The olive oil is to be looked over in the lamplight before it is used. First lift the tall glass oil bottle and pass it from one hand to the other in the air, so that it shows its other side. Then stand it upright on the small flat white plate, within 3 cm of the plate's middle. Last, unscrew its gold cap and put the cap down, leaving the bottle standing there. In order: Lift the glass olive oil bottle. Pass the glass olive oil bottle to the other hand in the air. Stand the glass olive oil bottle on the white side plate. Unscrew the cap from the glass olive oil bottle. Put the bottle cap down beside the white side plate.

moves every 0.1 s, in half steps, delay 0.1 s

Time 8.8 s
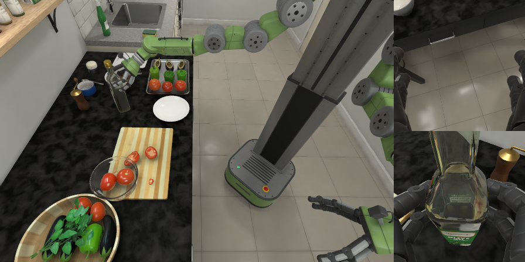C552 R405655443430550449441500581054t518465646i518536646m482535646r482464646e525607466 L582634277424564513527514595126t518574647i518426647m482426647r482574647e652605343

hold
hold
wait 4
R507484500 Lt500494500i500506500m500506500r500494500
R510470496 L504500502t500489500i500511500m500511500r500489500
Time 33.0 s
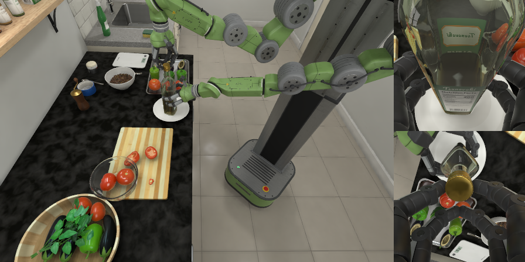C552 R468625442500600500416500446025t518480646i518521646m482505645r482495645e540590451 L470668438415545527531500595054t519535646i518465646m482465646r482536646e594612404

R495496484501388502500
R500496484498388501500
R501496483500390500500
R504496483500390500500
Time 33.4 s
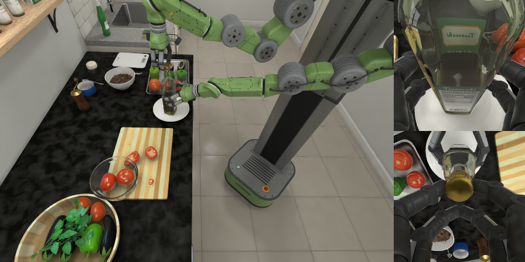C552 R466625438500600500491500400025t518480646i518521646m482505645r482495645e538590449 L470668438415545527531500595054t519535646i518465646m482465646r482536646e595612404

R508496483500390500500
R512496485500390500500
R515496486500390500500
R517496490500390500500
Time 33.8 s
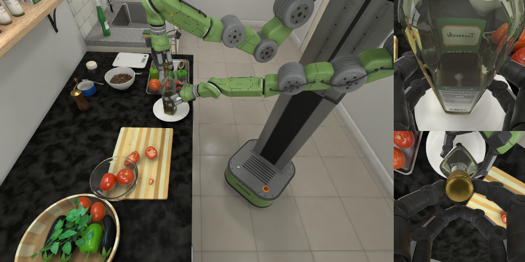C552 R467625435500600500564500423025t518480646i518521646m482505645r482495645e539590447 L470668438415545527531500595054t519535646i518465646m482465646r482536646e595612404

R519496493500388500500
R521496496500388500500
R521496499500390500500
R520494502500390500500
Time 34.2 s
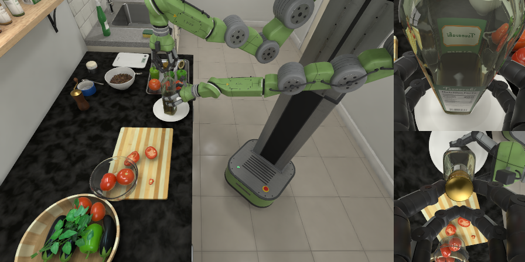C552 R471625434500600500600500493025t518480646i518521646m482505645r482495645e542590447 L470668438415545527531500595054t518536646i518465646m482465646r482536646e594612404

R519494505500394500500
R516494507500410500500
R513494506500434500500
R509498504500464500500
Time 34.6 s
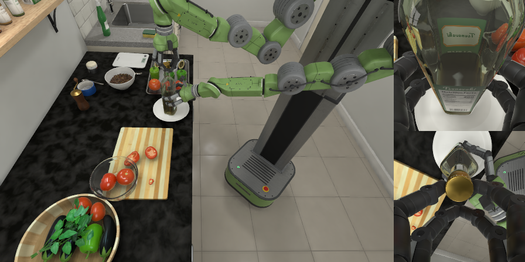C552 R473624434500600500584500554025t518480646i518521646m482505645r482495645e544589448 L470668438415545527531500595054t518535646i518465646m482465646r482536646e594612404

hold
R503498501500498500500t500524490i501467484m500469480r500531480
Rt500517493i501475490m500477487r500523487
Rt500512496i501483494m500484492r500516492
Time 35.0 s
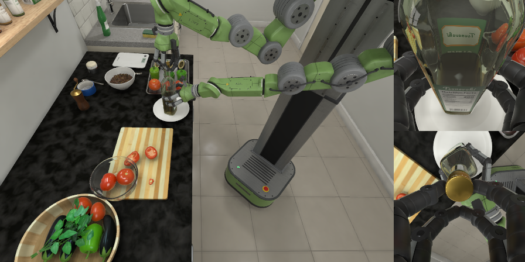C552 R474624435500600500574500567025t518480646i518521646m482505645r482495645e545589448 L470668438415545528531500595054t518535646i518465646m482465646r482536646e594612404

Ri501483494 Lt500479495i500530491m500531491r500469491
R503496498500504500500t500512496i501483494 L506498499t500493499i500511498m500511498r500489498
R502492499500508500500i501483494 L506494499t500501500i500499500m500499500r500501500
R502488499500514500500i501483494 Lt500501500i500499500m500499500r500501500
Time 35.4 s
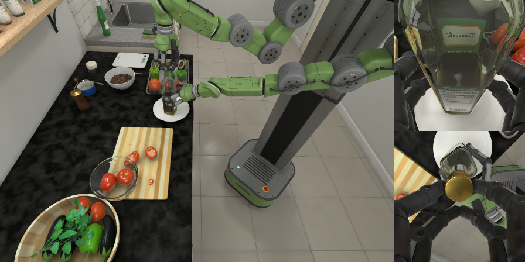C552 R474624435500600500575500566026t518479646i518521646m482505646r482495646e545589448 L470668438415545528531500595055t519536646i518465646m482464646r482536646e594612404

R502484499500520500500i502483494 Lt500502500i500499500m500499500r500501500
R501480497501528502500i502483494 Lt500502500i500498500m500498500r500501500
R500476496501532502500i502483494 L509494499t500505500i500494500m500495500r500505500
R499476491498534501500i502483494 L517494497t500510500i500488500m500489500r500512500
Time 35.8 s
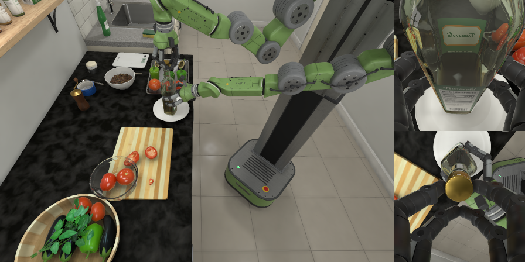C552 R473621434500600500584500555026t518479646i518521646m482505646r482495646e545586448 L470668438416546528531500595060t519539646i518463646m482462646r482539646e595612404

R497478483498532504500i502483494 L531496493t500513500i500485500m500486500r500514500
R495490465495522508500i502483494 L553494484i500489500
R493500450493512511500i502483494e491534482 L573492477
R495510438492504514500i502483494 L590490466500500500500e595558472
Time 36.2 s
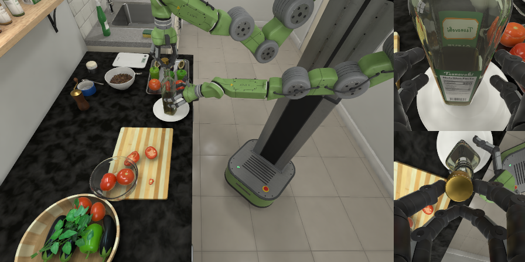C552 R471618429497600498594504535026t518479646i518521646m482505646r482495646e544585445 L478667436416546527531500595087t519552646i518448646m482449646r482552647e607620401

R494516433492500517500t500513495i502482494r500517491 L599488456501500497500e604556467
R500530432492498517500t500516494i502478492m500479489r500521489 L600490437499500494500
R505540436492498517500t500519493i501474490m500476486r500524486e519554481 L587484423498500492500e550520479
R515558444495496515500t500522491i501470487m500472483r500527483 L577484411495500489500e568512465
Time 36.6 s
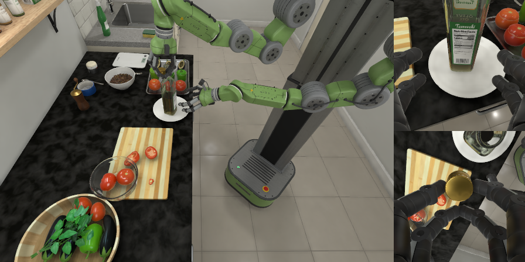C552 R470623415486599492593516534026t518479646i518521646m482505646r482495646e546596441 L498665425417549527531500595089t519553646i518447646m482447646r482553646e628629394

R522566451496494512500t500524489i501467484m500469479r500531479 L568482404497500488500
R529578459496492509500t500525488i501465482m500468478r500532478 L565486399496498486500
R533578466496492509500t500518493i502474489m500476486r500524486 L558482396495498484500
R537584473498492508500t500511496i502482494m500484492r500516492 L556484396494500483500
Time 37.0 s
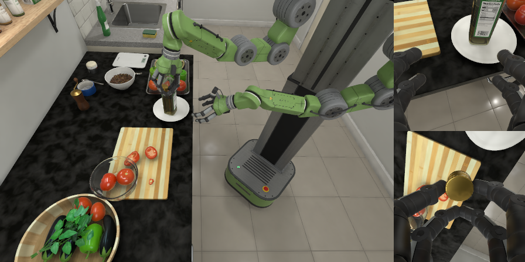C552 R473635406479597489590524537025t518480646i518521646m482505646r482495646e551607439 L510662407421556525530500595089t519553646i518447646m482447646r482553646e637630389

R538584474500494504500i502482494 L556484396494500483500
R538586477502494499500i502482494 L556484396494500483500
R537588480502494496500i502482494 L557484395494500483500
R534592486505496492500i502482494 L553484399495500484500
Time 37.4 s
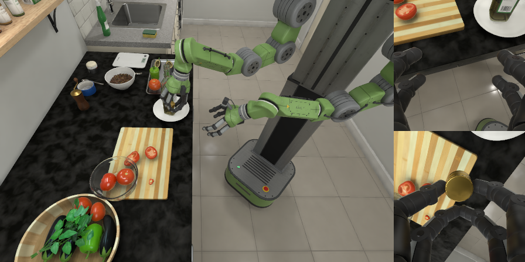C552 R481655400477597488587526542026t518479646i518521646m482505646r482495646e561621440 L523659383429567522530500595089t519553646i518447646m482447646r482553646e643627383

R535594492508496486500i502482494 L548486410496498486500
R535594500511498479500i502482494 L535490431495498489500
R532594506512500474500i502482494 L524494455498500492500
R526584508511500477500t500513495i502482493m500483491r500517491 L514496477
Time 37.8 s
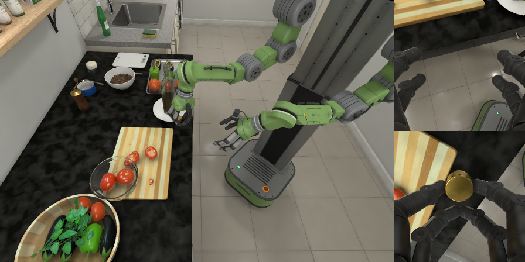C552 R487673398487599493588515545026t518479646i518521646m482505646r482495646e562625439 L531657367434573520529500596089t519553646i518447646m482447646r482553646e644625380

R518568506508500483500t500516494i502478491m500479488r500521488 L506496491499500498500
R511550503505500492500t500519493i502474489m500476486r500524486
R507536503t500521491i502470486m500473482r500528482
R506526501500500500500t500518493i502475489m500477486r500523486
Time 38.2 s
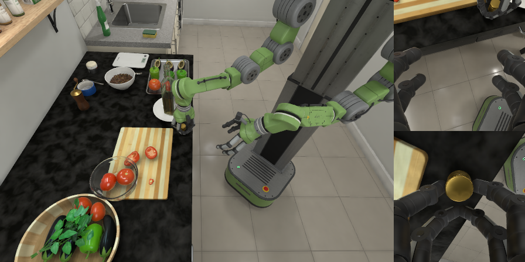C552 R491690400500600500589500545026t518479646i518521646m482505646r482495646e559627437 L533656364436574520529500596089t519553646i518447646m482447646r482553646e644624380

R503522501t500512496i502482494m500484492r500516492
R502516499i502483494
R502510499i502482494
R503504501i502482494
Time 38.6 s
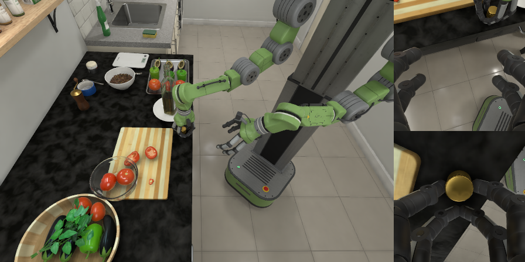C552 R491694400500600500589500545026t518479646i518521646m482505646r482495646e559628437 L533656364436574519529500596089t519553646i518447646m482447646r482553646e644624379

Ri502483494
Ri502482494
Ri502482494
Ri502482494
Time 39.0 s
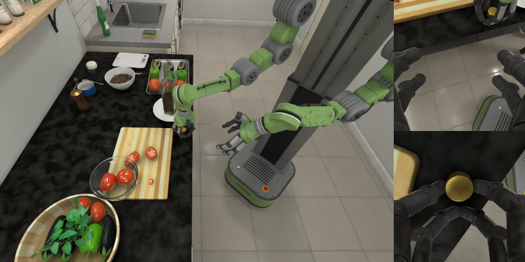C552 R491695400500600500589500545026t518479646i518521646m482505646r482495646e559629437 L533656364436574520529500596089t519553646i518447646m482447646r482553646e644624379

Ri502482494
Ri502482494 L501500502
R500500500i502482494 L499504503
Ri502482494
Ri502482494
Rt500513495i502481493m500483491r500518491
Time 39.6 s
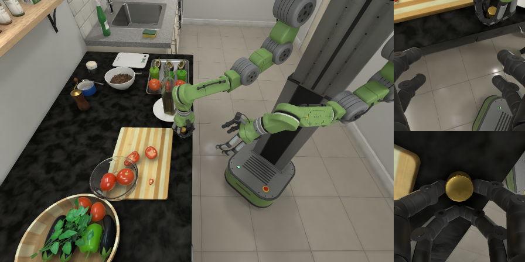C552 R491695400500600500589500545026t518479646i518521646m482505646r482495646e559628437 L533657364436574520529500596089t519553646i518447646m482447646r482553646e644624380

Rt500516494i502477491m500479488r500522488
Ri501478492m500480489r500520489
Rt500506498i501491497m500491496r500509496
Rt500499500i500501500m500501500r500499500
Rr500499500
Rt500498500i500502500m500502500r500498500
Rt500498500i500502500m500502500r500498500
Rt500495500i500505500m500505500r500495500
Rt500489500i500511500m500516500r500484500
